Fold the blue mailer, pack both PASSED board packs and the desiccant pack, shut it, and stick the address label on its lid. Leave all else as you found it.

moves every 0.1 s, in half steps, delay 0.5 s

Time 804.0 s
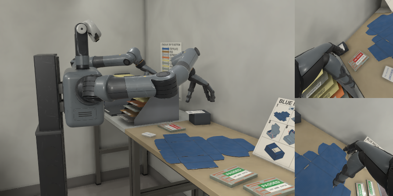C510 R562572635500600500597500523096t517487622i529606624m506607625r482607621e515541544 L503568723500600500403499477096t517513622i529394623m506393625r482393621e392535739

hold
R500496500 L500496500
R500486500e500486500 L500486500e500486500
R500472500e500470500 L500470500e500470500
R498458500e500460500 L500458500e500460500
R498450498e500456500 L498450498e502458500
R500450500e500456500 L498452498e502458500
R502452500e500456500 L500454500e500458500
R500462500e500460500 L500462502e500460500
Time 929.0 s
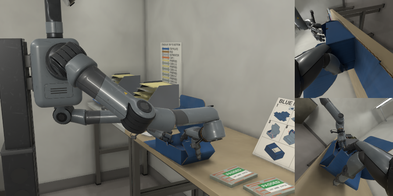C510 R546617582498585553455452575096t517487622i529606623m506607624r482607621e491558496 L527624639579548538456503590000t513465624i524452624m506455563r486457556e394586631

R502502500
R504502500
Lt507469486i498519490
hold
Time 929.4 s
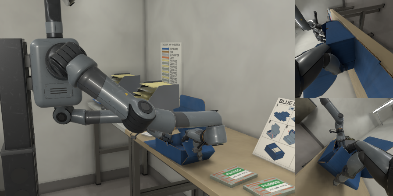C510 R547618582499583555455450574096t517487622i529606623m506607624r482607621e491559498 L527624639579548538456503590000t513465624i524452624m506455563r486457556e394586632

hold
hold
hold
hold
hold
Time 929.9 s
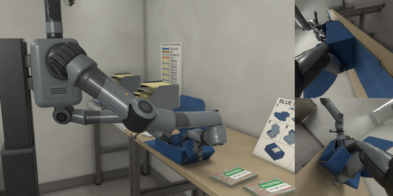C510 R547618582499583555455450574096t517487622i529606623m506607624r482607621e492559499 L527624639579548538456503590000t513464624i524452624m506455563r486457556e394586632

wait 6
R506506502502496500500t500511502i499492501m500495500r500496500
R508508504502492502500i499491501r500495500
R504500508504490504500t500510501i499492501m500495500
R497490512504492506500t500506500i499494500m500495500r500496500
R495488512504494506500t500505500i499494500m500495500r500496500
R495490514502494506500t500501500m500495500r500496500
R495494514496496504500t500499500i500495500m500495500r500496500
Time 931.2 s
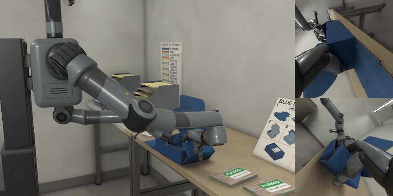C510 R548618582498583556454450573096t517489622i529604624m506606624r482606621e492559500 L527624639579548538456503590000t513464624i524451624m506455563r486457556e394586632

R495498516494496502500t500499500i499495500m500495500r500496500
R495502516492498502500i499495500m500495500r500496500
R495502518490500502500i500495500m500495500r500495500
R497504516484502497500i500501500m500495500r500495500
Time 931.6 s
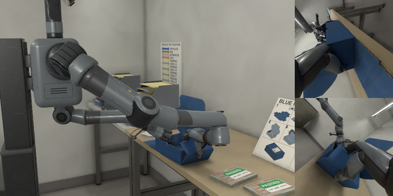C510 R547617584492581558451446569080t517500623i528593625m506599624r483600621e494557506 L527624639579548538456503590000t513464624i524451624m506455563r486457556e394586631

R497508514480504493500i500501500m500495500r500495500
R499512512476506491500m500495500r500495500
R502514508473506489500m500495500r500495500
R504516508469504486500m500495500r500495500
